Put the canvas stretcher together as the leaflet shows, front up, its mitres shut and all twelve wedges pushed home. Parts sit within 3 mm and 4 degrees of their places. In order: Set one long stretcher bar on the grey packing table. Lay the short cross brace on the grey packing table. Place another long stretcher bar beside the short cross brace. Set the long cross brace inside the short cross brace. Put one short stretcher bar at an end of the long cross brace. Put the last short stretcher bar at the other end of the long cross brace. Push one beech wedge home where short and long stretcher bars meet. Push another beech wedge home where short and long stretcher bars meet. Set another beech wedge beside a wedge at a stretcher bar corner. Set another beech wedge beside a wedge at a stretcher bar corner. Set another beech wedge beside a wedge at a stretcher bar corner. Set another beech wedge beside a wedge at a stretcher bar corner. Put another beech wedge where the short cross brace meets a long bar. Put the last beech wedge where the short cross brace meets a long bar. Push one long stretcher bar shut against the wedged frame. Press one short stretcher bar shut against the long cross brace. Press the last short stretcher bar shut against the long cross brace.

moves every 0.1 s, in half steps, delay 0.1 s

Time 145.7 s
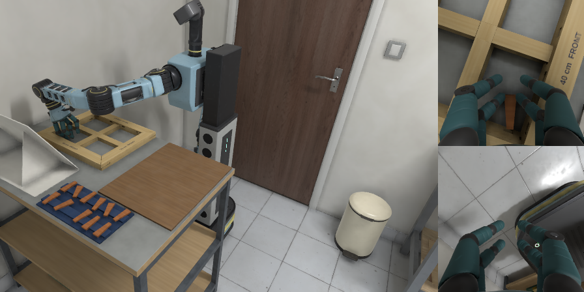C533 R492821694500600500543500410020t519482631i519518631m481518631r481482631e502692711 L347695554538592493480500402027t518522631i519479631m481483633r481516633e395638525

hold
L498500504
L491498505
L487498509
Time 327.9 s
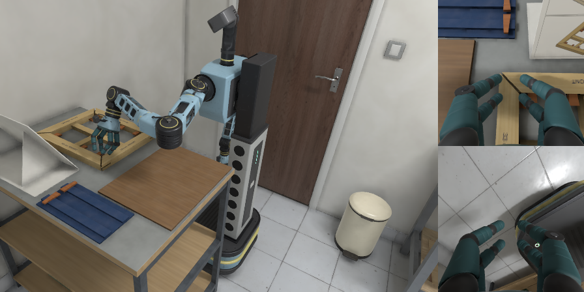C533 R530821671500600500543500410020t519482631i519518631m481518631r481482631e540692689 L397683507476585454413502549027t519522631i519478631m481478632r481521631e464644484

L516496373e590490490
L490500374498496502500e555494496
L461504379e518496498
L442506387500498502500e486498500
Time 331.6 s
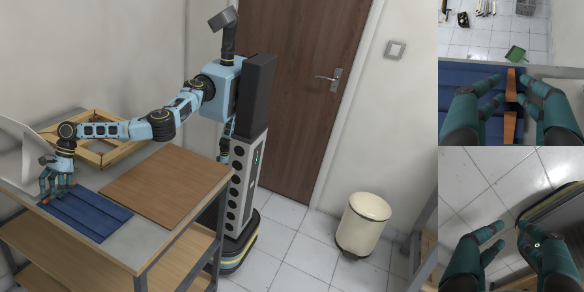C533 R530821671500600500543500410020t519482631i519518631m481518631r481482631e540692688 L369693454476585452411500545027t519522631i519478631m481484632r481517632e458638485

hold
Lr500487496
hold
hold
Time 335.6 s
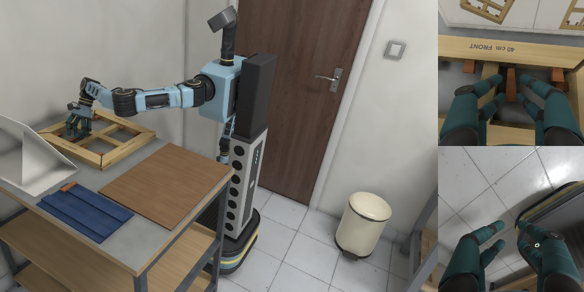C533 R530821671500600500543500410020t519482631i519518631m481518631r481482631e540692689 L354692549477584451409500542027t519522631i519478631m481484633r481517633e419636521

L500496496
L500498496506502499500
L499498492
L497498488
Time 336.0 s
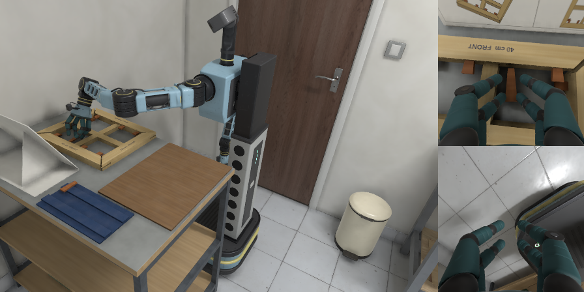C533 R530821671500600500543500410020t519482631i519518631m481518631r481482631e540692689 L354692549478586455410500543027t519522631i519478631m481484633r481517633e420636520

L496498485
L494498485
L495498489
L499498494
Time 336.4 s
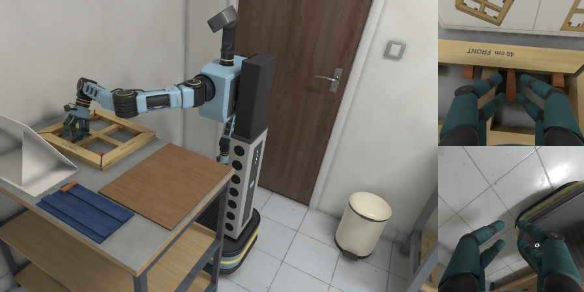C533 R530821671500600500543500410020t519482631i519518631m481518631r481482631e540692689 L353692546478587455410499543027t519522631i519478631m481484633r481517633e420636519

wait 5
L502498498
hold
hold
hold
L499498492
L496498485
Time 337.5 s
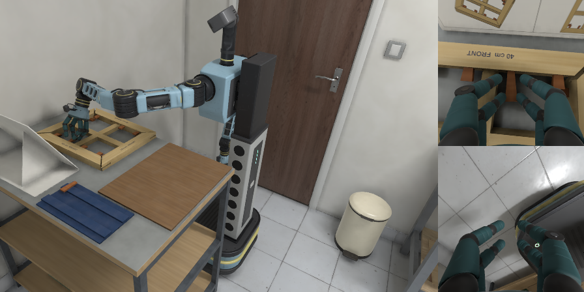C533 R530821671500600500543500410020t519482631i519518631m481518631r481482631e540692689 L353692546478587455410499543027t519522631i519478631m481484633r481517633e421636518

L492500479502498500500
L492500477
L494498483
hold
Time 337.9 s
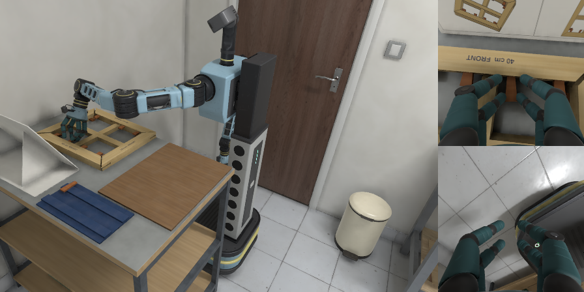C533 R530821671500600500543500410020t519482631i519518631m481518631r481482631e540692689 L351692543478587455409499542027t519522631i519478631m481484633r481517633e421636517

L500498498500500500500
hold
hold
Lm500498500r500507500
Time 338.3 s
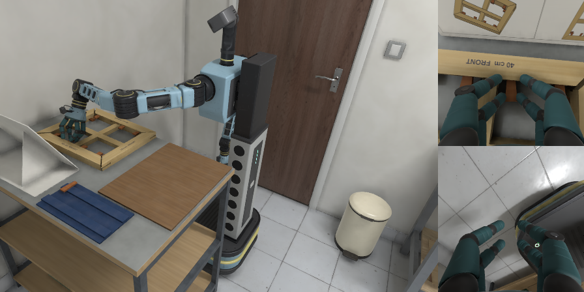C533 R530821671500600500543500410020t519482631i519518631m481518631r481482631e540692689 L351692542479587456409499542027t519522631i519478631m481484633r481517633e421636517

Lm500497500r500511500
Lm500496500r500510499
Lr500511499
Lm500499499r500504499
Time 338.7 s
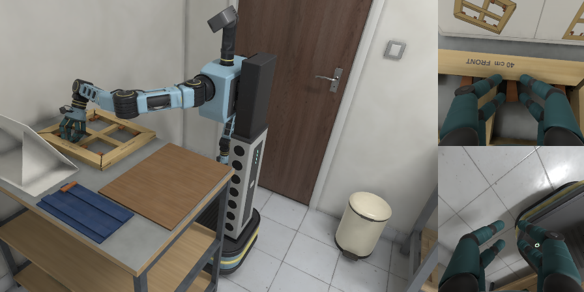C533 R530821671500600500543500410020t519482631i519518631m481518631r481482631e540692689 L351692542479587456409499542027t519522631i519478631m481482633r481525633e421636517

Lr500501499
Lm500501499r500498499
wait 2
L505500509
L508500517
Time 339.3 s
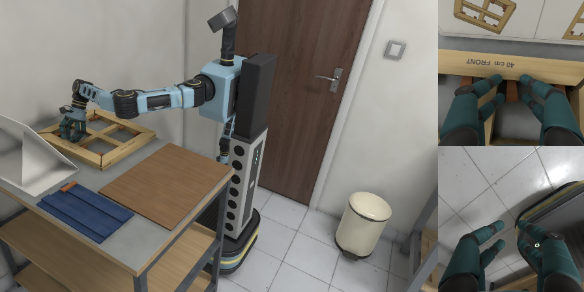C533 R530821671500600500543500410020t519482631i519518631m481518631r481482631e540692689 L351692542479587456409499542027t519522631i519478631m481482632r481527631e421636518

L507500525500504502500
L501500526498506504500
L493500525497508506500
L486500521497510506500
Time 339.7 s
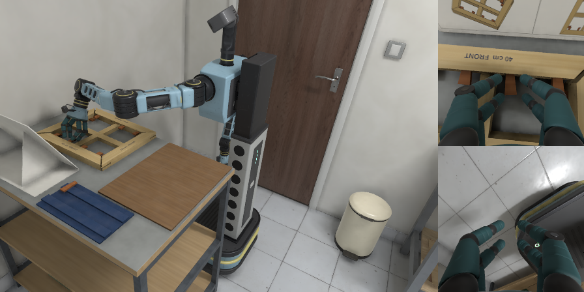C533 R530821671500600500543500410020t519482631i519518631m481518631r481482631e540692689 L351692545477587456410499544027t519522631i519478631m481482632r481527631e420636519

L480498516497510506500
L479498508499510506500
L486496500500506504500
L497498492
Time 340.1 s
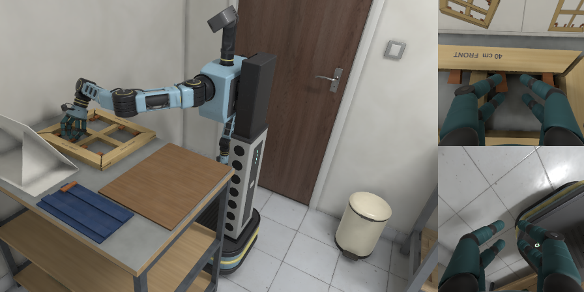C533 R530821671500600500543500410020t519482631i519518631m481518631r481482631e540692689 L348692548472585456413496549027t519522631i519478631m481482632r481527631e419637521

L504496486
L506496485
L504496484
L500498486
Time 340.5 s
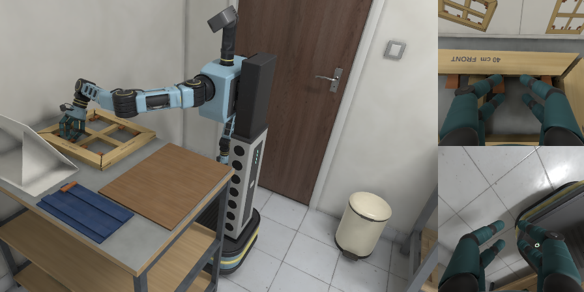C533 R530821671500600500543500410020t519482631i519518631m481518631r481482631e540692689 L347692546471585456413496550027t519522631i519478631m481482632r481527631e420637519

hold
L500498496
L504498502
L507494507m500500499
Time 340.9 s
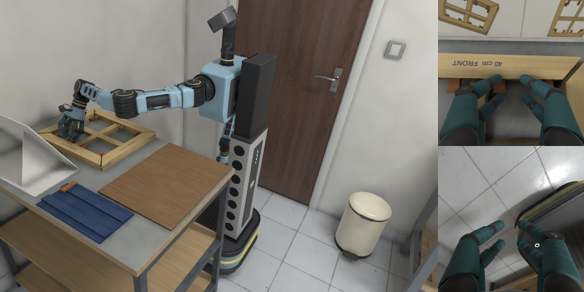C533 R530821671500600500543500410020t519482631i519518631m481518631r481482631e540692689 L347692545471585456413496550027t519522631i519478631m481482632r481527631e420637519

L511482505
L516468502
L529464493
L538470488
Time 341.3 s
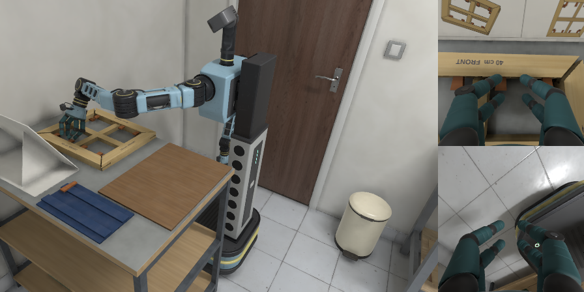C533 R530821671500600500543500410020t519482631i519518631m481518631r481482631e540692689 L349689546471585456413496550027t519522631i519478631m481482631r481527631e421636517

L533482490
hold
hold
L504498500
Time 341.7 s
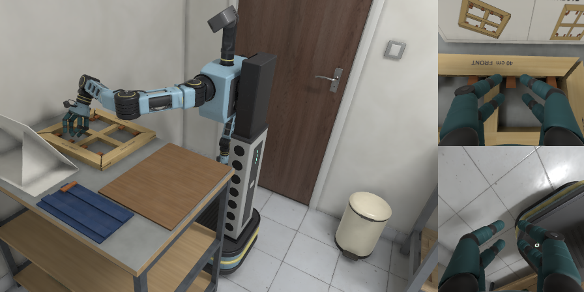C533 R530821671500600500543500410020t519482631i519518631m481518631r481482631e540692689 L353686544470585456413496550027t519522631i519478631m481482631r481527631e423635514

hold
hold
L542492484m500497501r500495500
L584486471502500498500
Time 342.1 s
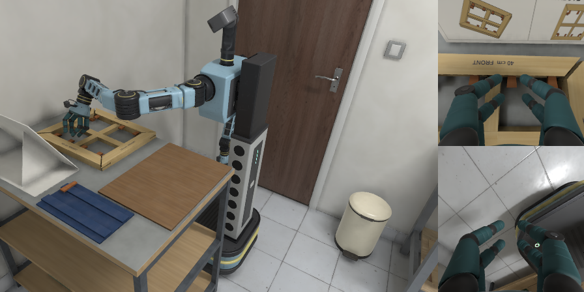C533 R530821671500600500543500410020t519482631i519518631m481518631r481482631e540692689 L354686544471585456413496550027t519522631i519478631m481482631r481527631e424635513

L615484458504500496500r500495500
L628486454m500498500
L630490450505500494500
L628490448505500494500
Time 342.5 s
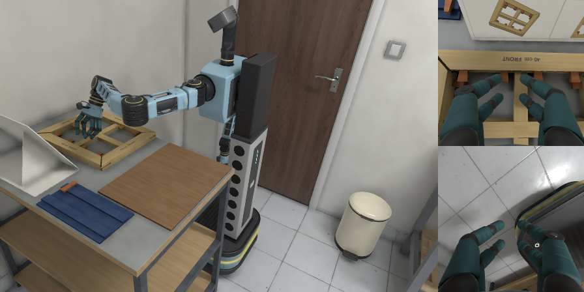C533 R530821671500600500543500410020t519482631i519518631m481518631r481482631e540692689 L373684537471586458414495550027t519522631i519478631m481479631r481522631e435635499

L629492444505500492500
L626492437505500492500e608502431
Re502502504 L620494431505500492500e624508437
L613496420505500492500e641512447
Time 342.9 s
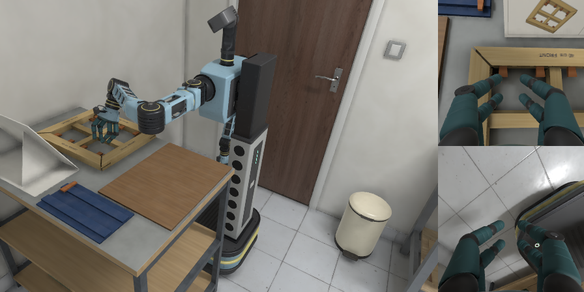C533 R530821671500600500543500410020t519482631i519518631m481518631r481482631e540692689 L391683529472588461414496551027t519522631i519478631m481478631r481522631e448634490

L599498406507500491500e652512456
L580500394507500491500e654510471
L547502380507500491500e632510486
L514502375507500493500e599506497
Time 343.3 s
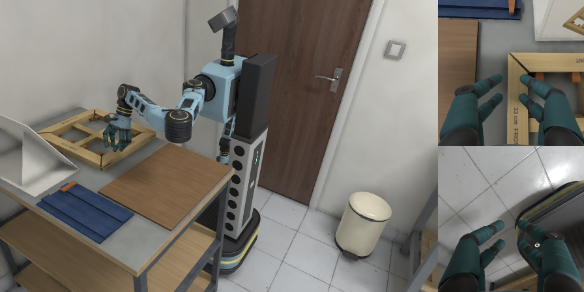C533 R530821671500600500543500410020t519482631i519518631m481518631r481482631e540692689 L407683511476591465414497551027t519522631i519478631m481478631r481522631e478637481

L480504373507500493500e556504500
L453504376507500495500e512500501
L434506382505500494500e480500500
L422506389502500496500e452498501
